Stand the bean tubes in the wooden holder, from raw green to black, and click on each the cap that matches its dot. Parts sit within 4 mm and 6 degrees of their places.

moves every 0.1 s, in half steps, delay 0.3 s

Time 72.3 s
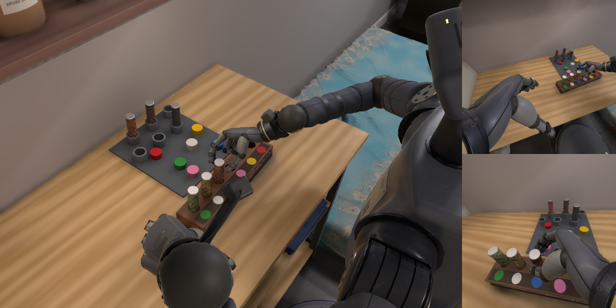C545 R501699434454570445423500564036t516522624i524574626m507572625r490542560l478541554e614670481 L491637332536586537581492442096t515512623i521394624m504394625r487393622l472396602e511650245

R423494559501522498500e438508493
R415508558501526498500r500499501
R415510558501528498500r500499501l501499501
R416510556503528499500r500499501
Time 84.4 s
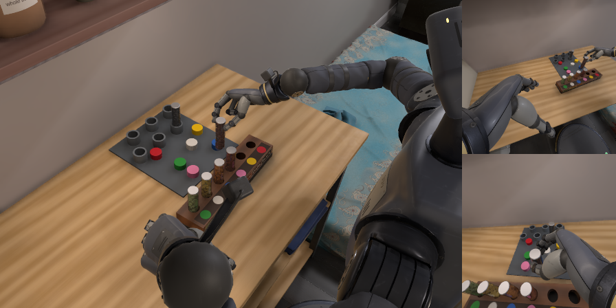C545 R504686458449570450430500572023t516528623i524567625m507567625r490542557l478541552e624657486 L491637332536585537581492442096t515512623i521394624m504394625r487393622l472396602e512650245

R506508500
hold
hold
R500508500503500503500
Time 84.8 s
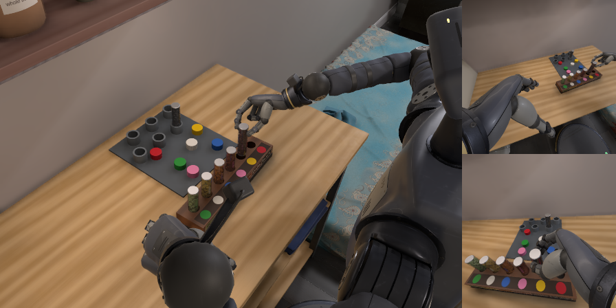C545 R517690457451570448427500568023t516528623i524567625m507567625r490542557l478541552e636649486 L491637332536585537581492442096t515512623i521394624m504394625r487393622l472396602e512650245

R500516500505500504500
R500520500
R498520499t500506499
R500528500
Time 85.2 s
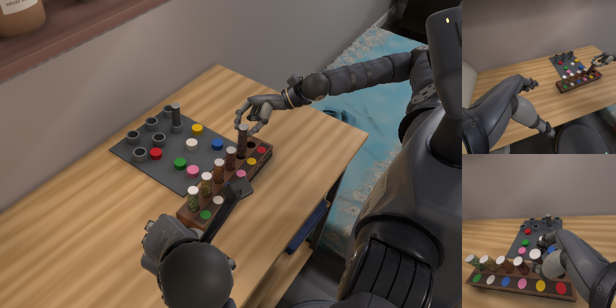C545 R516691457451570448426499568023t516528623i524567625m507567625r490542557l478541552e636649486 L491637332536586537581492442096t515512623i521394624m504394625r487393622l472396602e512650245

R500534500
R500532500
R500526500
R501516498
